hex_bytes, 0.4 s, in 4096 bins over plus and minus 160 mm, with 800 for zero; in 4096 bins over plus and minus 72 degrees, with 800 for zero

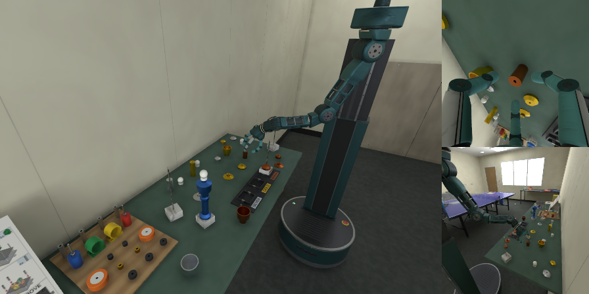R 174 624 1162, -47 88 0, 43 24 -87, 67, tips 0 -42 153, 36 21 152, -36 21 152. Base. Camera 697, 0 47 88, 100 -1 0

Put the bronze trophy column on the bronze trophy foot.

88B84D92580181280B9FE8008628007BD7D98078497D6806800800800
